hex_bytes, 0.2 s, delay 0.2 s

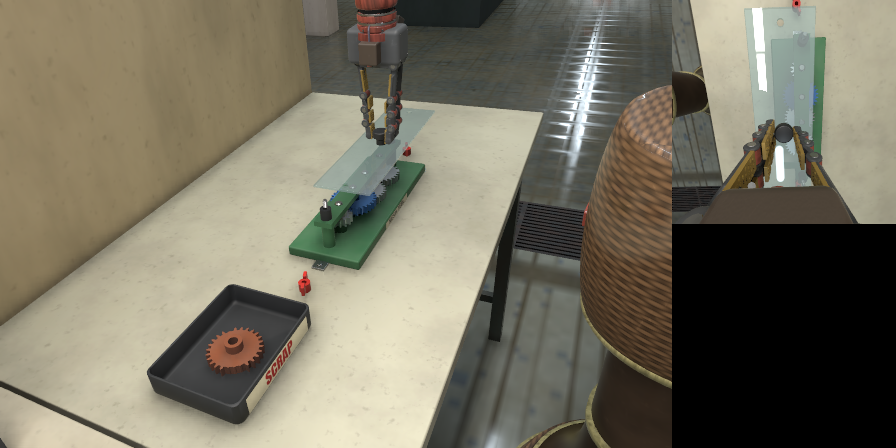R 51 390 899, 0 100 0, -91 1 42, 28. Base. Camera 571, -4 55 83, 100 8 0

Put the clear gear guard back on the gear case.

7FD83387E800800800DA1800800800
